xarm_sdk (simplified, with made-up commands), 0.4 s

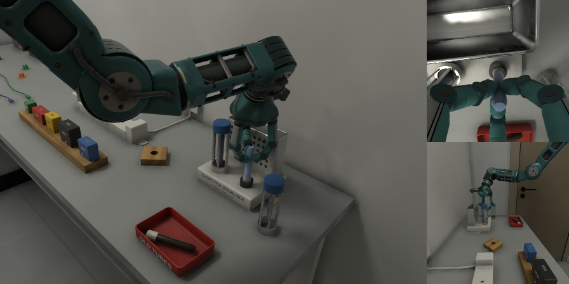R 487 276 953, 3 1 -100, 13 -99 0, 7, tips 0 -10 150, 11 6 150, -11 6 150. Base. Camera 355 -341 1352, 7 86 -51, 100 -6 4
arm.set_servo_cartesian([486.7, 275.7, 953.1, -179.7, -1.6, 7.2])
arm.set_gripper_position(43)
arm.move_thumb(0.0, -10.4, 150.0)
arm.move_index(11.0, 6.4, 150.5)
arm.move_middle(-11.1, 6.4, 149.8)
base.move(0.0, 0.0, 0.0)

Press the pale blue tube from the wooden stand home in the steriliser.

arm.set_servo_cartesian([485.6, 274.8, 950.3, -180.3, -0.6, 7.2])
arm.set_gripper_position(262)
arm.move_thumb(0.0, 24.4, 122.1)
arm.move_index(-30.9, -17.6, 104.8)
arm.move_middle(30.9, -16.6, 105.3)
base.move(0.2, 0.0, 0.0)
